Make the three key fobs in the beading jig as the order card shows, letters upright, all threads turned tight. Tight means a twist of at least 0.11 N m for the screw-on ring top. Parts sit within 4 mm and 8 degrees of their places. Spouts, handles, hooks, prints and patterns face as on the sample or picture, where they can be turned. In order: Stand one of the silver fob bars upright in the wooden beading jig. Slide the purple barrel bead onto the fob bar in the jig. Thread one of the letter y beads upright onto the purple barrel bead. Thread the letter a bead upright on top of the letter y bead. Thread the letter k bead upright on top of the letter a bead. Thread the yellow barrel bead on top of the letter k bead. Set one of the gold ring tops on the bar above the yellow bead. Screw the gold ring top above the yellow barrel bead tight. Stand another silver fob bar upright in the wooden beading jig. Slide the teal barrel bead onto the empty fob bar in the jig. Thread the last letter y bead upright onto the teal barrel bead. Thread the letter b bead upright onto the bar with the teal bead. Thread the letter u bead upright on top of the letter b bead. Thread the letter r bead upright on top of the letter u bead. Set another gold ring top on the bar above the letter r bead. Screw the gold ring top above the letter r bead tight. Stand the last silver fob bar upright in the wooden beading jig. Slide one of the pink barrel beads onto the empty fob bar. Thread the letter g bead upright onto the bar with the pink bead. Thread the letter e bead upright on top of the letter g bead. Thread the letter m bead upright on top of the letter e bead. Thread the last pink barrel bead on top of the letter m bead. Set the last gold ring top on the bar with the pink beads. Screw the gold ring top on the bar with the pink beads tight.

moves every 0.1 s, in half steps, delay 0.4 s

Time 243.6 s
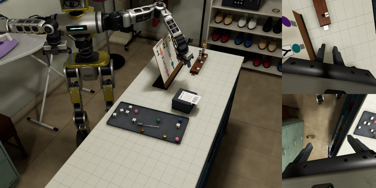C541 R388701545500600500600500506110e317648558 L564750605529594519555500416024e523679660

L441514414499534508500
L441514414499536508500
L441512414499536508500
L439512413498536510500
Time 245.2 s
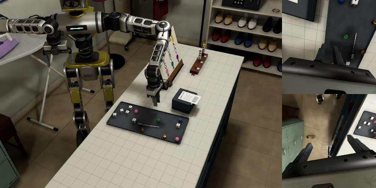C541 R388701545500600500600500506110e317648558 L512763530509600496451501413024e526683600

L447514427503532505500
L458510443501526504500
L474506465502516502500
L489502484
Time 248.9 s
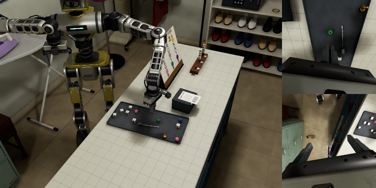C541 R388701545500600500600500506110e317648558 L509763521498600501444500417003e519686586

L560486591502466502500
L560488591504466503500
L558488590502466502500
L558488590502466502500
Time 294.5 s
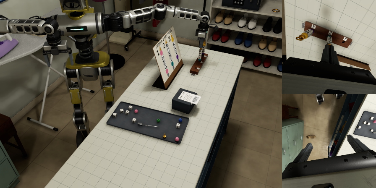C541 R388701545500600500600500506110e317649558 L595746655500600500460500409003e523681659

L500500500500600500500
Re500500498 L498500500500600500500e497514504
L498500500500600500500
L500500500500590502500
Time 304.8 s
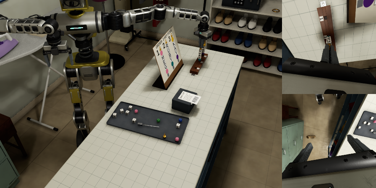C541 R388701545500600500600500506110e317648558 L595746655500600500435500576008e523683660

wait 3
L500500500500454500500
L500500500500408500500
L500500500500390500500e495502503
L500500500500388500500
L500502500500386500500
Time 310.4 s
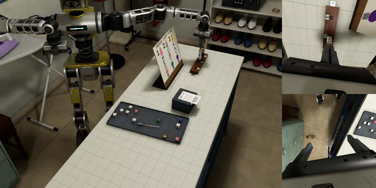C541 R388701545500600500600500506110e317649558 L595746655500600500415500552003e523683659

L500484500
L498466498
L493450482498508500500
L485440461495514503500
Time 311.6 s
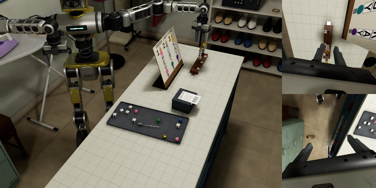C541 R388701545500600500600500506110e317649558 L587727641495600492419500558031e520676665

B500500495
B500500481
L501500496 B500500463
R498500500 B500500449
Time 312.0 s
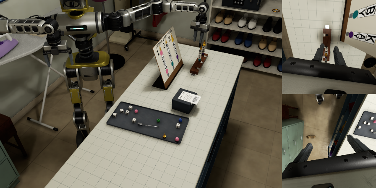C541 R388701545500600500600500506110e317649558 L584726639493599491420500559031e519675666

L499498496500502500500 B500500442
B500500443
B500500452
R500500500 B500500469
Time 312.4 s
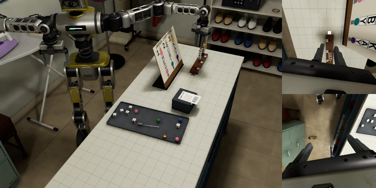C541 R381701546500600500600500498110e313649563 L584726625492599491424500565031e521676659

L502502502 B500500488
R502500500 L503502507
L501500504
hold
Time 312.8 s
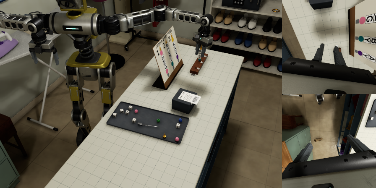C541 R367701550500600500598500482110e302649578 L580726596491599493436500577031e523675638

hold
hold
hold
L493502493500494498500
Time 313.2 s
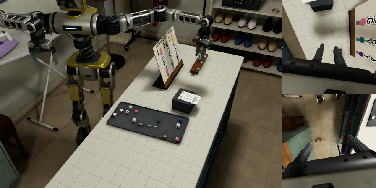C541 R367701551500600500598500482110e301649580 L580726595490599493437500577031e523675636

L485504483503488496500
L473508469505480495500
L462512456507470493500
L456514451509466494500
L455514449509466494500
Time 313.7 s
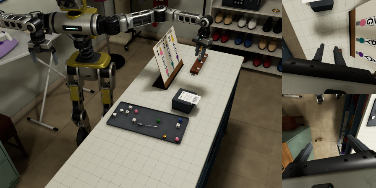C541 R367701551500600500598500482110e301649580 L579726594491599493435500576031e523675637

L453514446509464494500e505500487
L453516448509464494500
L453516448509464496500
L452518450511464496500
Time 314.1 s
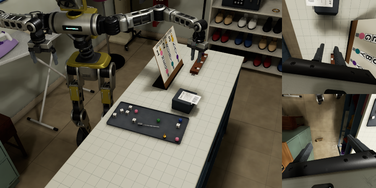C541 R367701551500600500598500482110e301649580 L572729586497600497422500562031e522674638

L452518450511464496500
L452518450511464496500
L450520450511464498500
L450522450512464500500
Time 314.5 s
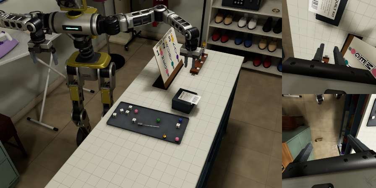C541 R367701551500600500598500482110e301649580 L562732574501600504408500540031e524673634

L450522450512464500500
L450522452512464500500
L450524454512464500500
L450526452510464502500
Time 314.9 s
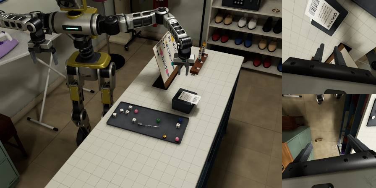C541 R367701551500600500598500482110e301649580 L551736563502599513401500514031e526673624

L450526452510464502500
L450526454512464502500
L449528456511464504500
L447528455509466506493
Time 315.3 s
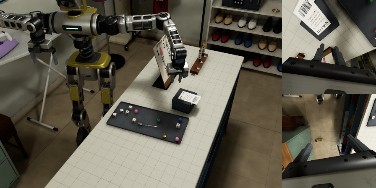C541 R367701551500600500598500482110e301649580 L540741553497597522401500487031e527676610

L450528454509466506500
L450530454509464506500
L449530456509464506500
L449530458509464506500
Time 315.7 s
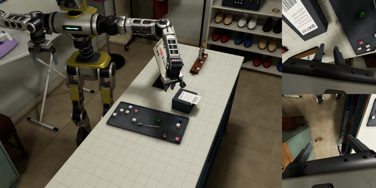C541 R367701551500600500598500482110e301649580 L529747543488595528408500461031e525680597

L449530456507466507500
L451532456507466507500
L451532456506464509500
L451532458506464509500e476518463
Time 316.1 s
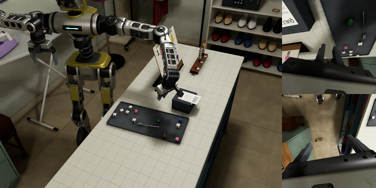C541 R367701551500600500598500482110e301649580 L518754533476592530422500438024e522685585

L451532458506464509500
L451530456504466509500
L453530459504466511500
L456530463502468511500
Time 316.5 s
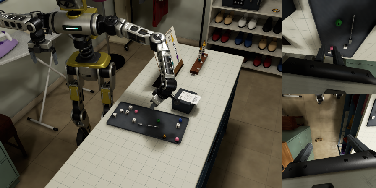C541 R367701551500600500598500482110e301649580 L507760523462589527441500419024e516690576

L467522471501476506500
L479514480501484504500
L490506490
hold
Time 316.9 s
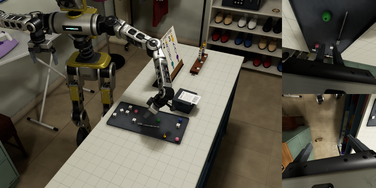C541 R367701551500600500598500482110e301649580 L497767514450584519464500407024e511695569

hold
hold
hold
L500516498500498500500
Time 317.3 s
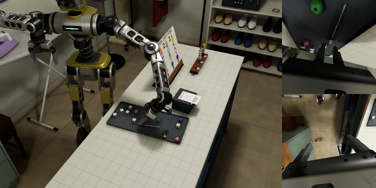C541 R367701551500600500598500482110e301649580 L491771509444582513477500403024e509697567

L499530496
L498536498
L500532498
L500520500
hold
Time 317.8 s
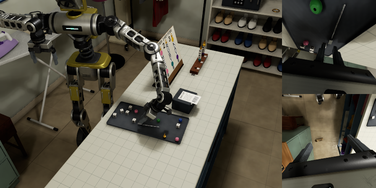C541 R367701551500600500598500482110e301649580 L492772509444582513477500403024e508698567

hold
hold
L500500500500500500476
hold
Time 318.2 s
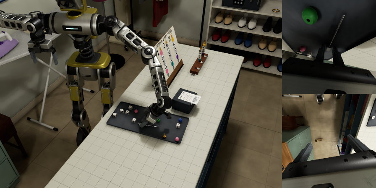C541 R367701551500600500598500482110e301649580 L491778509444582513478500403024e505702564

hold
hold
hold
hold
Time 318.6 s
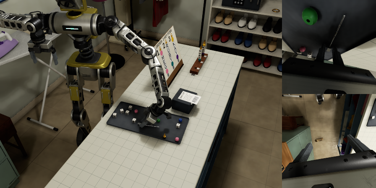C541 R367701551500600500598500482110e301649580 L491778509444582513478500403011e505702564

L500484500
L502466500
L514450513498494498500
L529442528499486494500
L548448550498478489500
L561458564499472486500
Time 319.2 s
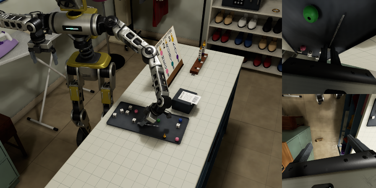C541 R367701551500600500598500482110e301649580 L491776509444582513478500403011e505701565

L567466574499468482500
L567468576500470480500
L567472578502472478500
L567474578503472476500
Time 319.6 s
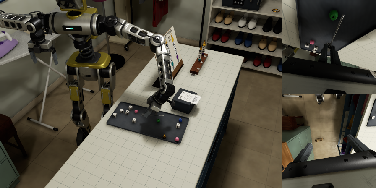C541 R367701551500600500598500482110e301649580 L499765517449586505490500401011e517692577

L567478578505474474500
L567478578507474475500e502462576
L567482578507474475500e497464571
L566484580509476473500e492462562
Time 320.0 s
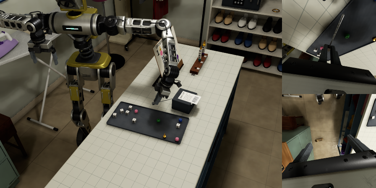C541 R367701551500600500598500482110e301649580 L514759533463593495513500401011e526680599

L566486580511476474500e490464553
L565488577511476474500
L564492579513478474500
L564494581515478474500
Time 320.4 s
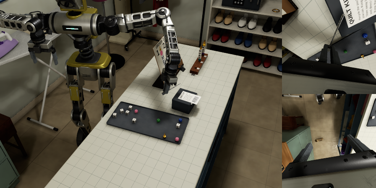C541 R367701551500600500598500482110e301649580 L528754550483598494532500405011e526670616

L564498579515478474500
L564500579517478475500e489476516
L562502579519478475500e492484509
L562504579519478475500e496486501
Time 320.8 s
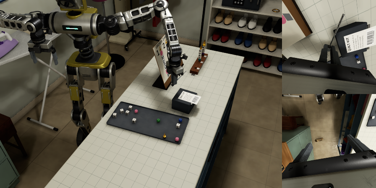C541 R367701551500600500598500482110e301649580 L542752568503600502548500412011e524662627

L562506579519480477500e499490494
L560508579521480477500e503498486
L558514578523480478500
L558516578524480478500
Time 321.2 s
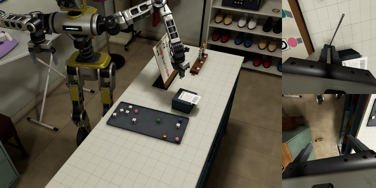C541 R367701551500600500598500482110e301649580 L556752585521597516562500422011e521657630

L559520576524482478500
L559522574524482478500
L557526574526482481500
L555532574526482481500
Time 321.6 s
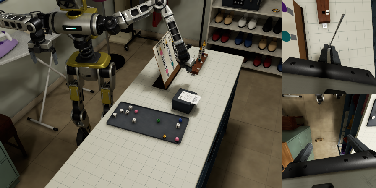C541 R367701551500600500598500482110e301649580 L569754603532588535574500432011e522656627

L552536569526484481500
L549536564525484484500
L538528548520488490500
L525518529514494492500
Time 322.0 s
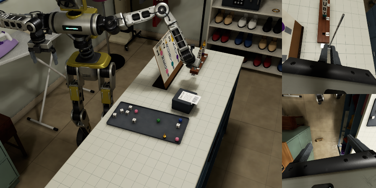C541 R367701551500600500598500482110e301649580 L582760619538574556582500443011e525662618

L510510512
hold
hold
L493502503500498500500
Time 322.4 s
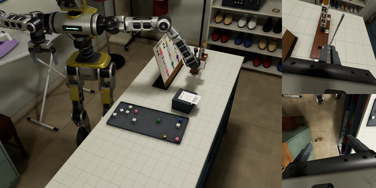C541 R367701551500600500598500482110e301649580 L592766631539559571588500452011e527676605

L484504507
L477506514
L473506515
L475504514
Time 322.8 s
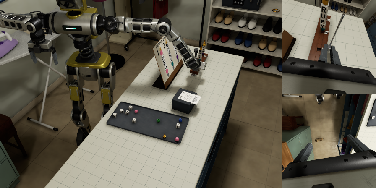C541 R367701551500600500598500482110e301649580 L592767632539558572588500452011e526679603

L482504509
L491506504
L498506502
L500508502502500498500
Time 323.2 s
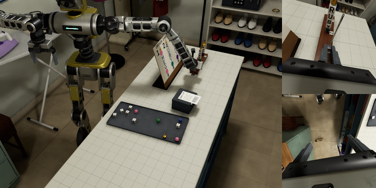C541 R367701551500600500598500482110e301649580 L587768635539558572588500453011e527677605

L500510500
L500514498500500500500
L500516500
L500518500
